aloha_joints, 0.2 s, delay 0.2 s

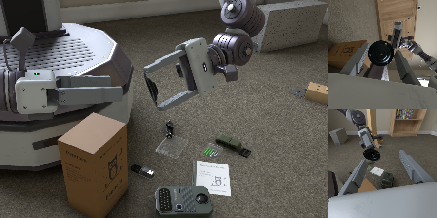R joints 44 32 -101 83 15 27 -148, 444 62 330, 17 98 -10, 95 -14 28, 86. L joints 20 46 -51 71 -39 50 -101, 427 158 297, 20 -97 -14, -36 -20 91, 69. Torso joints 262. Camera 873 -87 580, -72 43 -54, 49 87 5
[0.348, 0.803, -0.889, 1.233, -0.679, 0.877, -1.760, 0.66, 0.768, 0.555, -1.768, 1.454, 0.269, 0.471, -2.590, 0.83, 0.262]

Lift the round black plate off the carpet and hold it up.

[0.419, 0.618, -0.900, 0.996, -0.687, 1.131, -1.683, 0.62, 0.768, 0.555, -1.768, 1.454, 0.270, 0.471, -2.590, 0.83, 0.262]
